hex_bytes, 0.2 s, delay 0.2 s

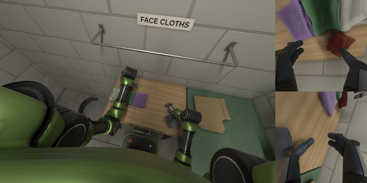R 240 734 270, -38 61 69, -33 -79 52, 36, tips 0 -27 145, 12 26 146, -12 26 147. L -61 712 474, 20 98 7, -79 12 60, 96, tips 0 58 145, 12 -55 147, -12 -56 147. Base. Head 14 60. Camera 1637, 0 87 50, 100 0 0

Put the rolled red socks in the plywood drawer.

8B87E984D80D716943B618008008008008008008008008007C58888366D985A8CC3C7800800800800800800800800800800800800800800
